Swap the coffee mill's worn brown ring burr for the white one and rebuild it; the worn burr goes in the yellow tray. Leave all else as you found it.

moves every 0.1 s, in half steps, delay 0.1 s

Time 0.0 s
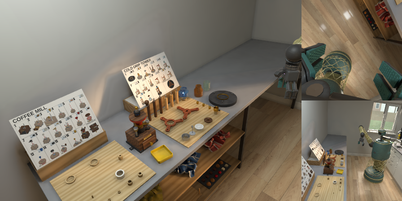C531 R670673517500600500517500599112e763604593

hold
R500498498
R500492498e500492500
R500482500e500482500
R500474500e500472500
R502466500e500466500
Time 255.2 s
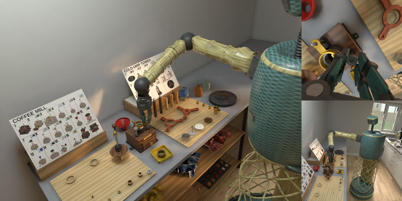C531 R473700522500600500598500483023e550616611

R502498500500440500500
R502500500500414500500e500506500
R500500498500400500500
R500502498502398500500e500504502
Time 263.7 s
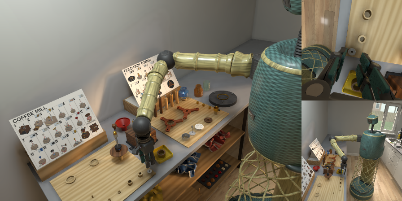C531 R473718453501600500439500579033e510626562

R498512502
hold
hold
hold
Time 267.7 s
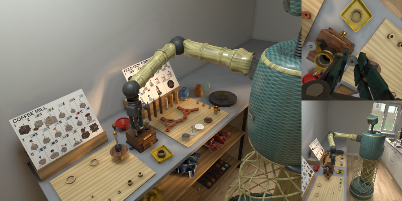C531 R460692501500600500457500410023e533615595

R469500604500426500500e541510542
R472502597502432500500e534512535
R478508575502444502500
R488518539502458500500
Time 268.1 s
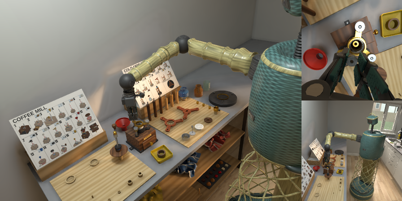C531 R453692524501600499510499400023e541617604

R498522514502474500500
hold
hold
hold
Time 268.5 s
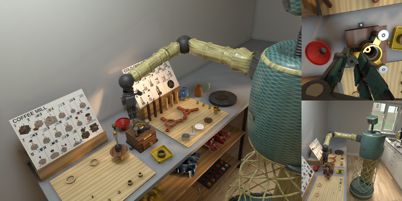C531 R451696529500600500530500405023e543618605

R500500498
hold
hold
R500498496
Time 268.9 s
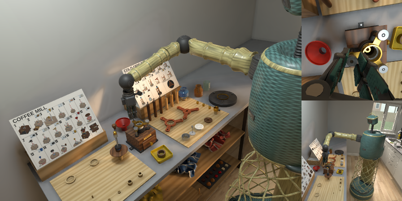C531 R451696529500600500530500405023e543618605

hold
R500500498
hold
hold
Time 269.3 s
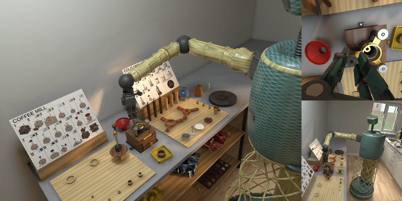C531 R451696529500600500530500405023e542618605

hold
R502502498
R502506498
R502510498500498500500
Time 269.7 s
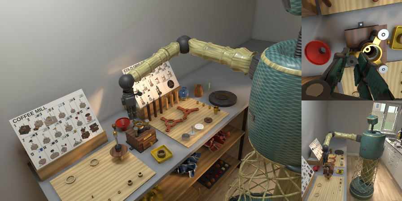C531 R451696529500600500530500405023e542618605

R500510500
R500510500
R500510498
R500510498
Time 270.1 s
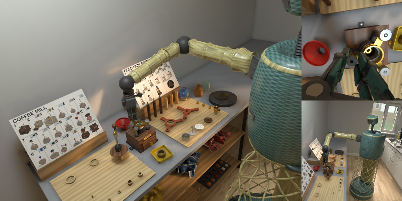C531 R451699529500600500531500405023e542619605

R500508500e502508502
R500504500e502508502
R500498500e500498500
R500498498
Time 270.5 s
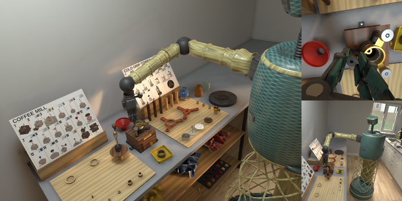C531 R451700529500600500531500405023e542620605

hold
hold
hold
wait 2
R500498498500508500500
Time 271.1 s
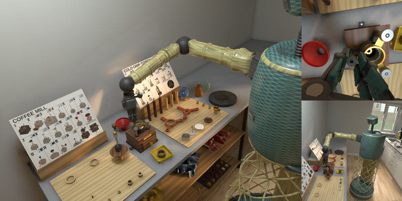C531 R451700529500600500531500405023e542620605

R500498498500544502500
R500498498500582502500e500498500
R500500498500600500500
R500500498500604500500e500500500
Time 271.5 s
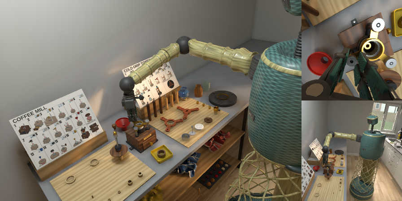C531 R451700529500600500490500400023e542619605

R500500498500604502500
R500500498500604502500e502500502
R500500498500604502500
R500500498498604502500e502498502
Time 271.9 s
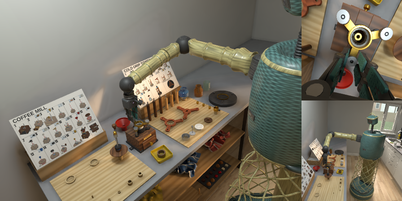C531 R451700529500600500423500436023e542619605

R500500498498604502500
R500500498500604500500e500500500
R500500498500604500500
R500500498500602502500e502500502
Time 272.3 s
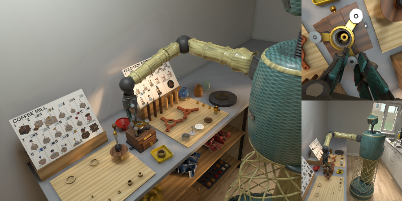C531 R451700529500600500400500508023e542618605

R500500498500604502500
R500500498498604500500e502498502
R500500498498604500500e500500500
R500500498500604502500e500500500
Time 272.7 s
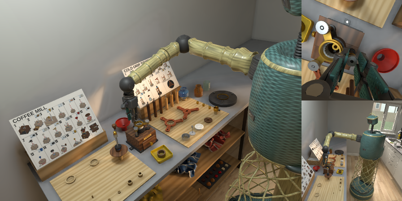C531 R451700529500600500434500576023e542617604

R500500498500604502500
R500500498500604500500e500498500
R500500498500604500500
R500500498498602502500e502498502
